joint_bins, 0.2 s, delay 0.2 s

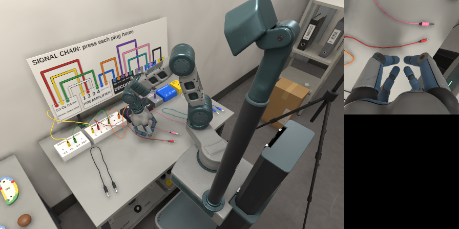R joints 19 -59 15 124 3 56 -127, 413 95 103, -19 -19 -96, -95 28 13, 22, tips 0 -20 157, 20 0 157, 0 21 157, -20 0 157. Torso joints 594. Base. Camera -173 575 965, 48 -54 -70, -71 -70 6

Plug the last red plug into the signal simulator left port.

135 121 131 145 130 124 113 36 128 128 128 128 128 128 128 128 128 128 128 128 128 128 128 128
